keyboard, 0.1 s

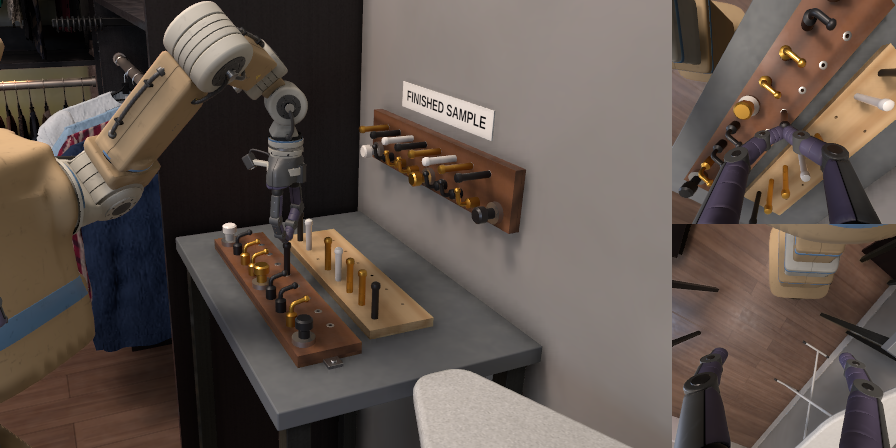R -361 318 514, 0 100 0, 59 0 81, 126, tips 0 -74 146, 0 74 147. L -82 463 1135, -1 100 0, 44 0 90, 0, tips 0 6 145, 0 -6 147. Base. Camera 1423, 0 36 93, 100 -1 0

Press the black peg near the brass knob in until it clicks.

L> d15 r4 s2 q3 z15 thumb 0 7 2 index 0 -10 2
